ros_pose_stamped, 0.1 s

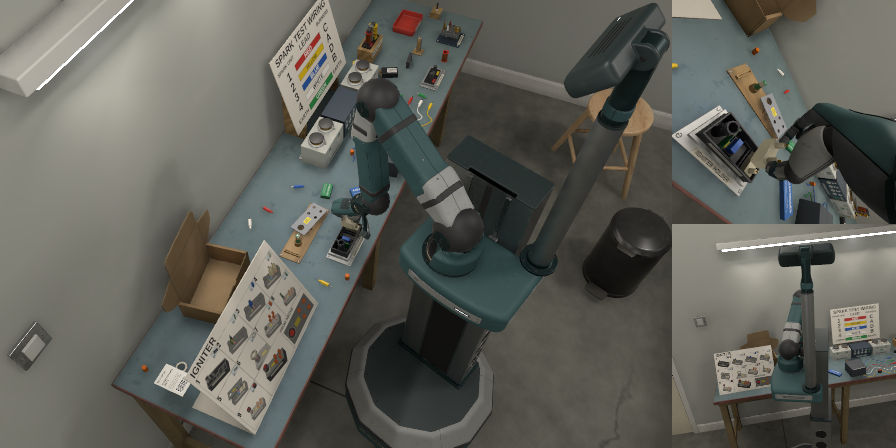R -6 -376 120, -35 -5 -94, 30 -95 -6, 19, tips 15 24 124, 15 72 126, 6 44 64. Base. Camera 821 296 1614, -43 -38 -82, -65 76 0
pose: {position: {x: -0.0057, y: -0.3765, z: 0.1203}, orientation: {x: -0.972, y: -0.153, z: 0.178, w: 0.001}}
gripper: {position: 0.0191}
thumb: {thumb_x: 0.0154, thumb_y: 0.0240, thumb_z: 0.1242}
index: {index_x: 0.0153, index_y: 0.0717, index_z: 0.1256}
middle: {middle_x: 0.0063, middle_y: 0.0444, middle_z: 0.0641}
base: {forward: 0.0000, left: 0.0000, turn_left: 0.000}

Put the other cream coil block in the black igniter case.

pose: {position: {x: -0.0058, y: -0.3756, z: 0.0922}, orientation: {x: -0.972, y: -0.153, z: 0.178, w: 0.000}}
gripper: {position: 0.0039}
thumb: {thumb_x: 0.0160, thumb_y: 0.0308, thumb_z: 0.1228}
index: {index_x: 0.0160, index_y: 0.0643, index_z: 0.1244}
middle: {middle_x: 0.0063, middle_y: 0.0445, middle_z: 0.0640}
base: {forward: -0.0001, left: 0.0000, turn_left: 0.000}
